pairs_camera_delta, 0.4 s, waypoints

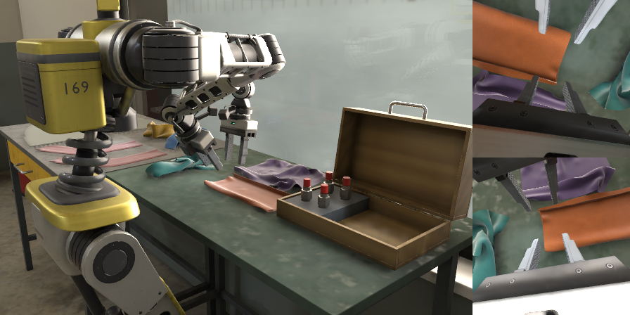R -69 17 1284, 43 68 59, 66 21 -72, 44. L -4 3 1349, -11 98 16, -68 -19 70, 49. Base. Camera 1207, -1 -96 -28

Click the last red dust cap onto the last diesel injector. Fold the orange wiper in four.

R: position x=-2 y=+23 z=+19 rotation rx=+0.3 ry=-0.8 rz=-0.7 | L: position x=-4 y=+25 z=+3 rotation rx=+0.0 ry=+0.4 rz=+0.1 grip=-7 | base forward=+0 left=+0 turn_left=+0.0
